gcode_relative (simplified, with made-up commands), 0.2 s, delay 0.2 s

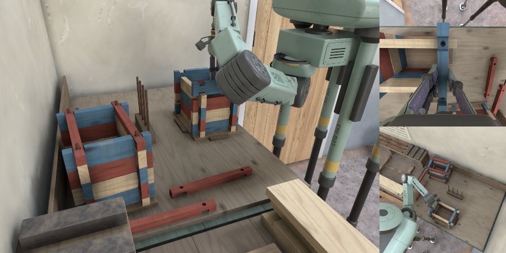R 417 -151 1037, 0 0 -100, 0 100 0, 19. Base. Camera 843 673 1340, -32 -82 -47, -93 36 1

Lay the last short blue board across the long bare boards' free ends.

G91 G1 X-0.1 Y-0.2 Z-4.1 A0.0 B0.0 C0.0 S9.9
